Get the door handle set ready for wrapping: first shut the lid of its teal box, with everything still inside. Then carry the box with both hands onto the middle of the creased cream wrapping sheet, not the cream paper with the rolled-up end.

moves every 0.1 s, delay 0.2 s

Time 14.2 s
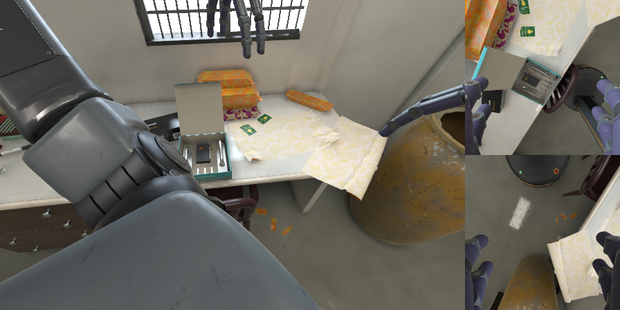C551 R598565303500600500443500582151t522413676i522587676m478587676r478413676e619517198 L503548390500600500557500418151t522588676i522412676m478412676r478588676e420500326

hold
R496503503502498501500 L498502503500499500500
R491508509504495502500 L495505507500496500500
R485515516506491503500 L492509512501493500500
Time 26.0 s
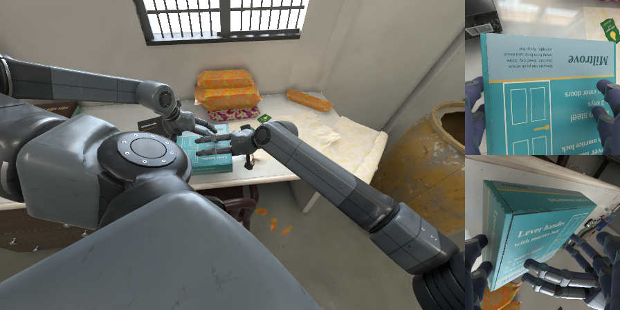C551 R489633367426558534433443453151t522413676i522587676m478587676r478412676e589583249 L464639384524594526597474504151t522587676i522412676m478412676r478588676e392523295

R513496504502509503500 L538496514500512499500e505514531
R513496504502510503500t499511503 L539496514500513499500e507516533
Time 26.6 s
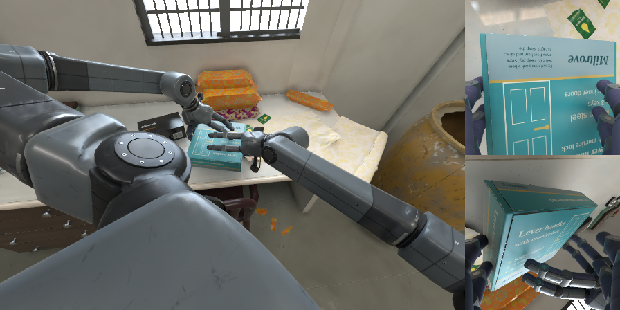C551 R502634370437558551423443471151t522413676i522587676m478587676r478413676e598579244 L481640393529594519595475480151t522588676i522412676m478412676r478588676e395531313

R508495506503508503500e503507494 L533496509500511498500m500516504
R509495506503508503500 L534496509500511499500
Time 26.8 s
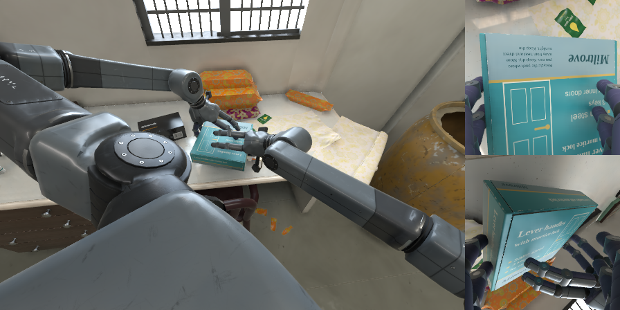C551 R506634372442559556421443478151t522413676i522587676m478587676r478413676e599578242 L488640396530594516593475472151t522588676i522412676m478412676r478588676e397534319

R509495507503509503500 L536496509500511499500m500516504
R510495509503509502500 L537497509500512499500
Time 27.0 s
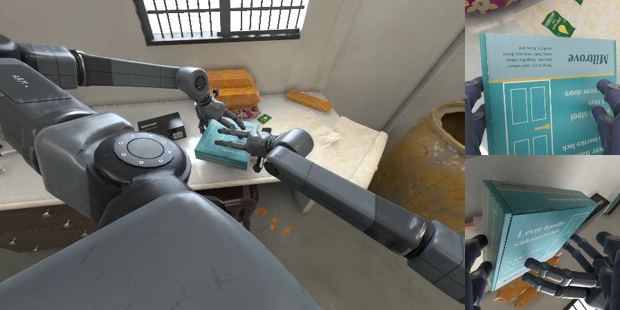C551 R510634373447559561419443485151t522413676i522587676m478587676r478412676e600579241 L493639399532594514590474464151t522588676i522412676m478412676r478588676e400536324

R512495511503510502500 L540497510500514499500
R514495512503512502500t499511504 L543497512500515499500
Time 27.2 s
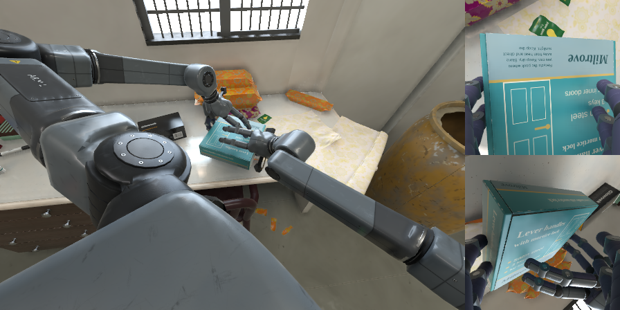C551 R514634375452559566418443492151t522413676i522587676m478587676r478412676e601583239 L500639402533594511586475457151t522587676i522412676m478412676r478588676e403539330

R516495514504513502500 L546496513500516499500
R518495517504514502500 L548496513500517499500
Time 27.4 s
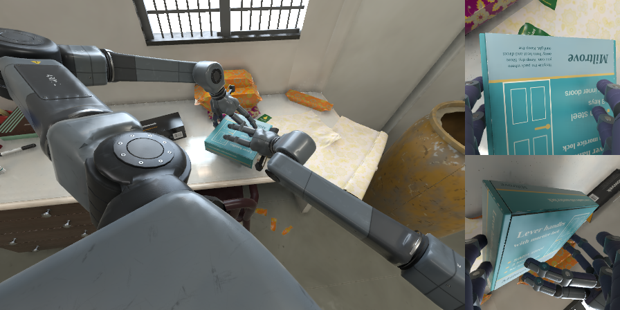C551 R518634377459559570418443500151t522413676i522587676m478587676r478412676e600587237 L507640405534594508581475448151t522587676i522412676m478413676r478588676e408542336

R519494518504515501500 L550496513500517499500
R520494520504515501500 L551497512499517499500
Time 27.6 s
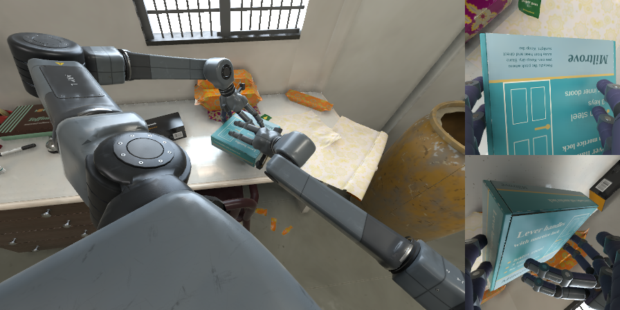C551 R524634380468559574418443510151t522412676i522587676m478587676r478412676e598592236 L516639409535594503574475438151t522587676i522412676m478413676r478588676e414546343

R521495521504515501500r500514505 L551497511499518499500m500516505
R521494522504515501500 L551496511500518499500
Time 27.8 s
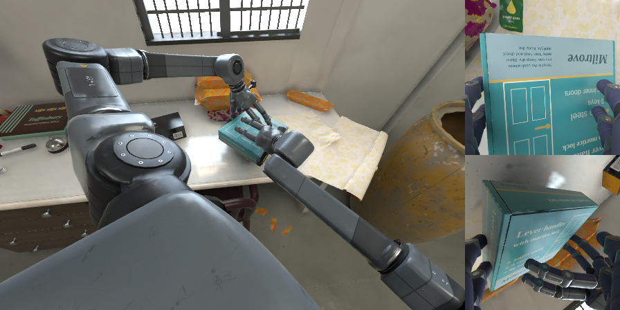C551 R529634383478559578420443521151t522412676i522587676m478587676r478412676e594597236 L526639413535594499566475429151t522587676i522412676m478413676r478588676e422551350

R521494523504515501500e481506512 L550496510500517499500
R521493524504515500500r500515505 L548496509500517499500e554514519
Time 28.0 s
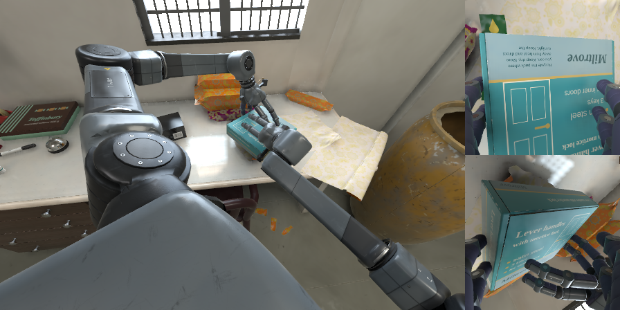C551 R536634387489559580424443531151t522412676i522587676m478587676r478411676e590600237 L536639417534594494555474421151t522587676i522412676m478412676r478588676e432556356

R520493523504514500500 L546497508500517500500e555510514
R519493523504513500500r500516505 L543496507500516500500e555509510
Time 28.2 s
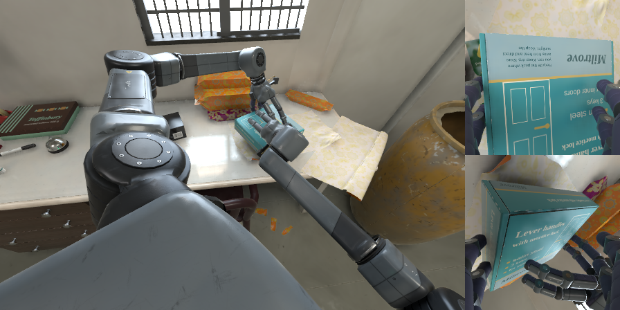C551 R542634391500559581429443541151t522411676i522587676m478587676r478411676e586601240 L546639421534594489544474414151t522587676i522412676m478412676r478588676e443560361

R515495520504512499500t499513504 L536498503499515499500e549507506
R508497517505510499500r500517505e482496514 L528499500500513499500i500517505m500518506e540505502
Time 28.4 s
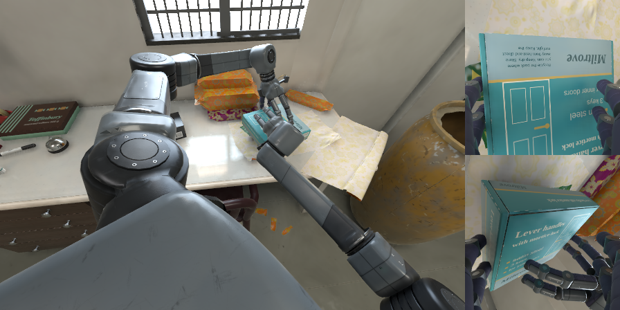C551 R547634395510559580435443550151t522411676i522587676m478587676r478411676e581601243 L555639424532594485533474409151t522588676i522412676m478412675r478588676e455563364

R507503515505506499500e492490511 L521505499500509500500
R510511512504501499500e499492506 L517515498
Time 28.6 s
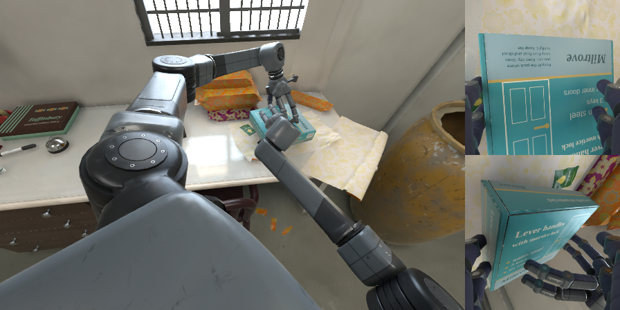C551 R551634399519559578441444558151t522411676i522587676m478587676r478411676e576600246 L563640426530593481522474406151t522588676i522411676m478411675r478588676e467564365

R509517509t499514504r500517505e501497502 L513521496i500518505m500519506
R504517506r500518505e503497501 L507520494m500520506
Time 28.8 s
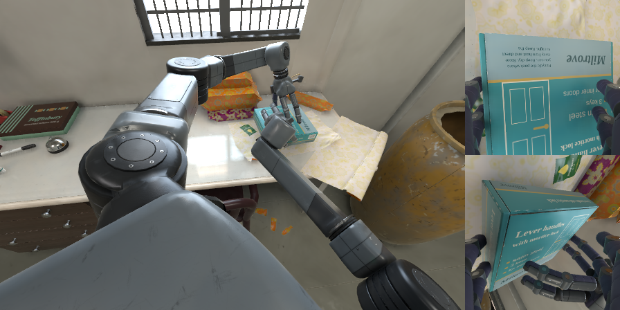C551 R554637402526559577446443562151t522411676i522587676m478587676r478411675e574598250 L568642428528594479515474404151t522588676i522411675m478411676r478588676e478567365

R499512505e503497501 L503515493i500519505
R498507505e501499500 L501511492
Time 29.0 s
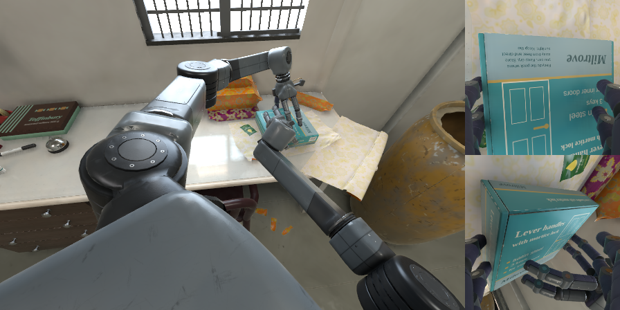C551 R556641402526559576446443562151t522411676i522587676m478587676r478411675e574598250 L569646428528594479515475404151t522588676i522411675m478411676r478588676e480568365

R498502505 L502505492
Lm500521506
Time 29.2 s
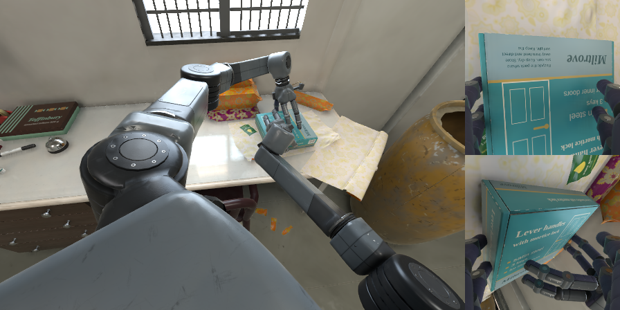C551 R556645402526559576446443562151t522412676i522587676m478587676r478412676e574597250 L570650429528594480515475404151t522588676i522411675m478411676r478588676e481570364

Rt499513503 L503499492i500520506
Rr500516505
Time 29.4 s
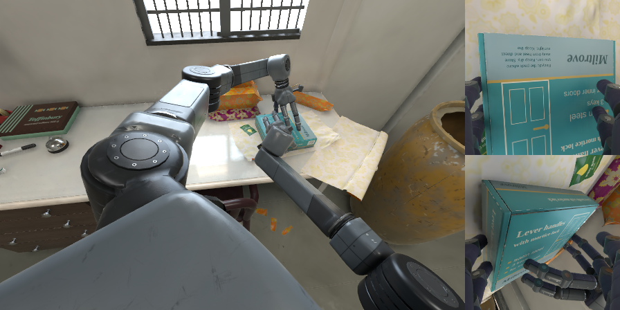C551 R556647402526559576446444562151t522413676i522587676m478587676r478413676e574597250 L570652429528594480515475404151t522588676i522411675m478411676r478588676e481571364

Lm500522506
R499496505 L502498493i500520506
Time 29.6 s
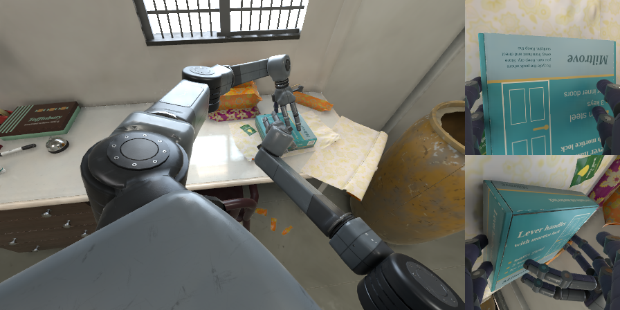C551 R556647402526559576446444562151t522413676i522587676m478587676r478413676e573597251 L570652429528594480515475404151t522588676i522411675m478411676r478588676e481571364

R500496501t499511503 L501498498
R501495495r500515505 L500497504i500520506
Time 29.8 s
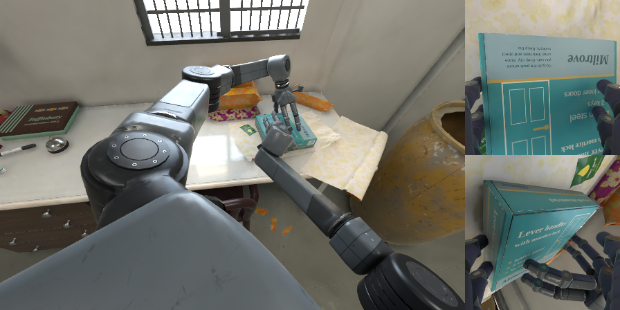C551 R556647402527559576445444562151t522414676i522587676m478587676r478413676e574597251 L570652429528594480515475404151t522588676i522411675m478411676r478588676e481571364

R503491489t499510503 L498490507
R504484484t499507503r500511504 L495481507i500512503m500514503
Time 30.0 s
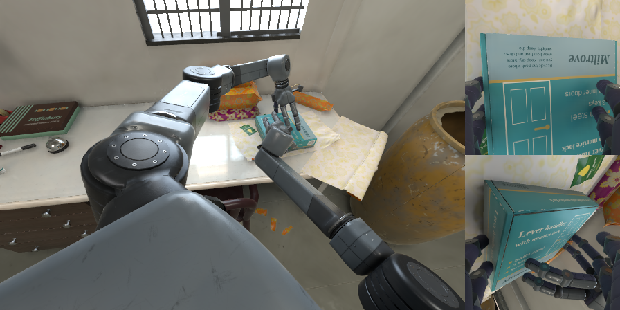C551 R556647402526559576445444562151t522415676i522587676m478587676r478414676e574597250 L570653429528594480515475404151t522588676i522414677m478414677r478588676e482571364

R502475480t500502501r500507502 L488469505i500506501m500508501
R500469477t501493499r500499500 L481460501i500499499m500501500
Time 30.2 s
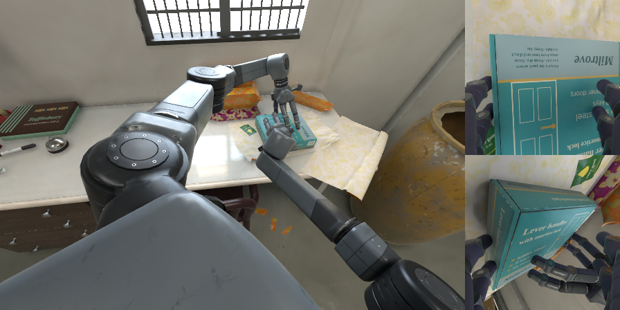C551 R556646399525558578445443561148t521420678i522587676m478587676r478419678e577598247 L569652431528594479514474405145t522588676i522423680m478423679r478588676e485571363

R497462475t501490497r500489496e524494486 L478456500i500487497m500494499
R496458474t501491497r500487496e523491488 L477454499i500484496m500485497
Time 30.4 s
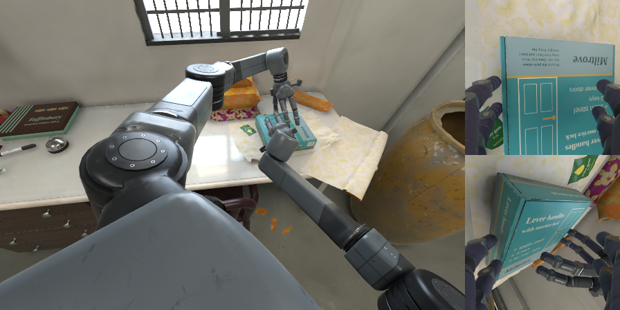C551 R557641395524557579444442559144t521424679i522587676m478587676r478426681e582599244 L567646433528593479514474405139t522587676i522430681m478429681r478588676e482568365

R497459474e520492489 L478455498i500486496m500485496
R498460475r500494498e517492491 L478457498m500489496
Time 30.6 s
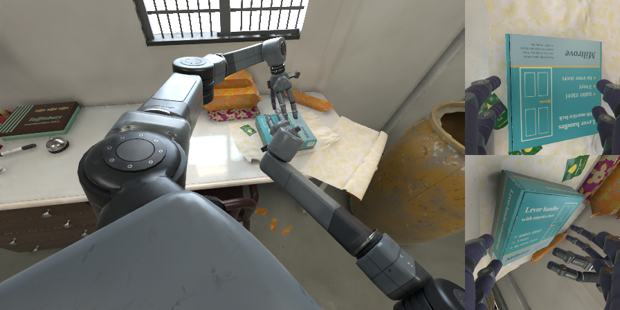C551 R556633390524556579444442558150t522418678i522587676m478587676r478423680e588598241 L562636433529594479515474404142t522587676i522426680m478429680r478588676e475564366

R497468480 L483466498m500494498
R498477487 L488477499m500497499
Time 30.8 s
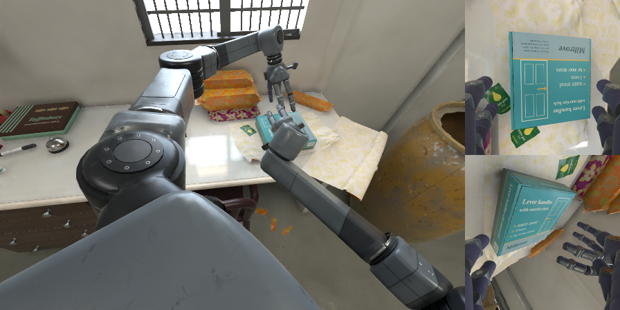C551 R555624384524556579444441558151t522413676i522587676m478587676r478415677e592596238 L557626433529594479515475404151t522587676i522416677m478418678r478588676e469561366

R500488493 L494488500
hold
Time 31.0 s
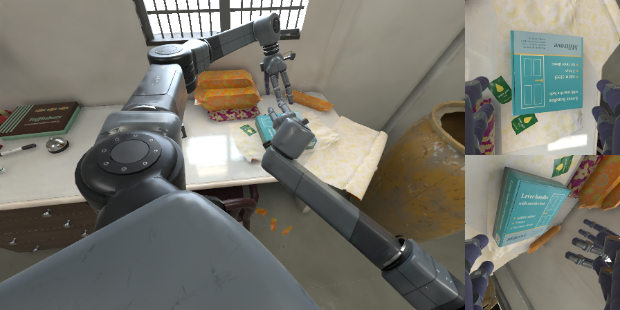C551 R555616380524556579444441558151t522413676i522587676m478587676r478413676e595595237 L553617432529594479515474404151t522588676i522413676m478414676r478588676e464558366

hold
hold
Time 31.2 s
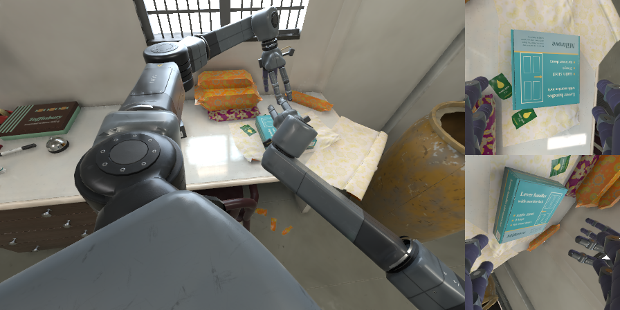C551 R554613378524556579444442558151t522413676i522587676m478587676r478412676e596594236 L551614432529593479515474405151t522588676i522412676m478412676r478588676e463557366

hold
hold
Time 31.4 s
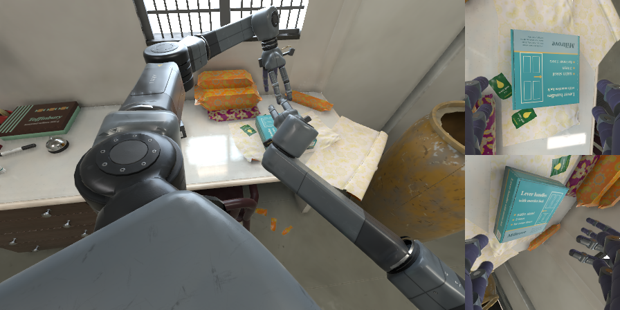C551 R554613378524556579444442559151t522413676i522587676m478587676r478412676e596594236 L551615432529593479515474405151t522588676i522412676m478412676r478588676e463557366

hold
R500500500
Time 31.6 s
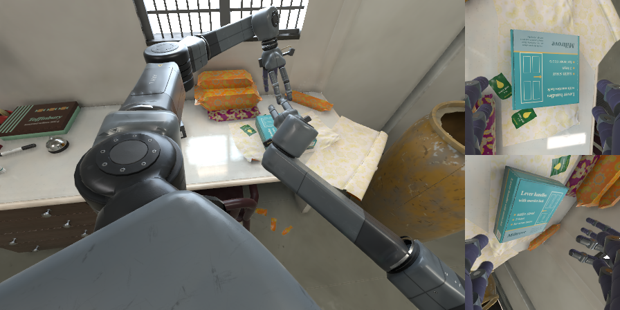C551 R554613378524556579444442559151t522413676i522587676m478587676r478412676e596594236 L551614432529593479515474405151t522588676i522412676m478412676r478588676e463557366

hold
hold
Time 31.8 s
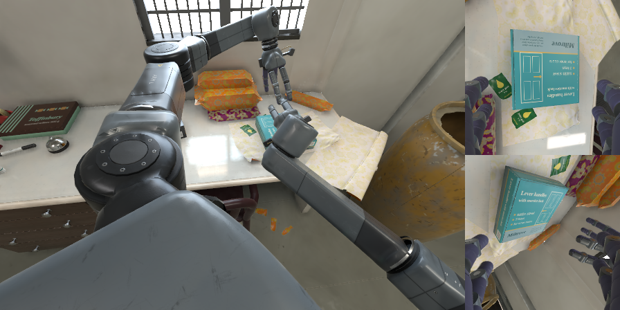C551 R554613378524556579444442559151t522413676i522587676m478587676r478412676e596594236 L551614432528593479515474405151t522588676i522412676m478412676r478588676e463557366

hold
hold
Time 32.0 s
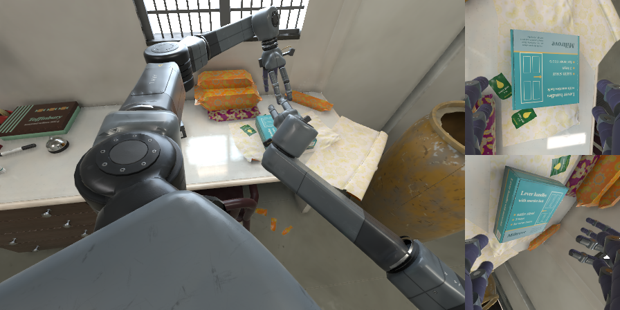C551 R554613378524556579444442559151t522413676i522587676m478587676r478412676e596594236 L551615432528593479515474405151t522588676i522412676m478412676r478588676e463557366

hold
hold
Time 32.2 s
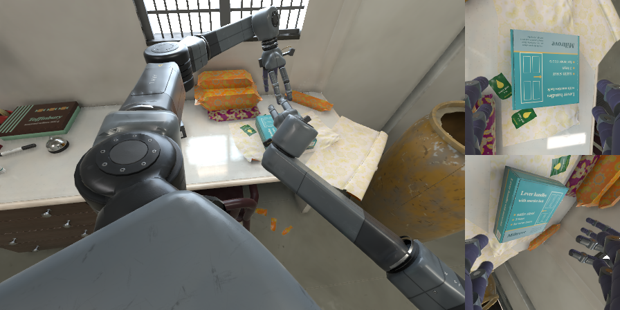C551 R554613378524556579444442559151t522413676i522587676m478587676r478412676e596594236 L551615432528593479515474405151t522588676i522412676m478412676r478588676e463557366

done
